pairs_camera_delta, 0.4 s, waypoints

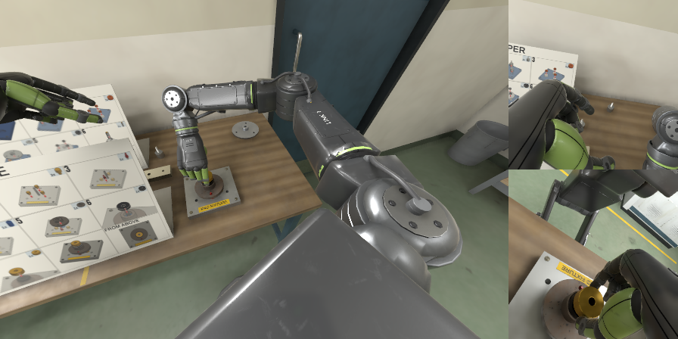R -151 19 530, 1 63 78, 26 75 -61, 23, tips 15 20 125, 15 74 126, 6 44 74, -10 40 66, -21 39 60. L -325 -119 335, 57 8 82, 63 60 -49, 40, tips 15 -9 124, 15 -85 125, 6 -43 74, -10 -40 66, -22 -39 59. Base. Head -39 51. Camera 1421, 0 -63 -78

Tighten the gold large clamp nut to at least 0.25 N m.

R: position x=+0 y=+1 z=+0 rotation rx=+0.4 ry=+23.8 rz=+29.5 grip=-18 thumb thumb_x=+1 thumb_y=+14 thumb_z=-4 index index_x=+2 index_y=-17 index_z=-4 middle middle_x=+0 middle_y=+0 middle_z=-4 ring ring_x=+0 ring_y=+0 ring_z=-4 little little_x=+0 little_y=+0 little_z=-3 | L: position x=+0 y=+0 z=+0 thumb thumb_x=+0 thumb_y=-1 thumb_z=+0 middle middle_x=+0 middle_y=-1 middle_z=-1 ring ring_x=+0 ring_y=+0 ring_z=+0 little little_x=+1 little_y=+0 little_z=-1 | base forward=+0 left=+0 turn_left=+0.0 | head pan=+0.1 tilt=+0.0
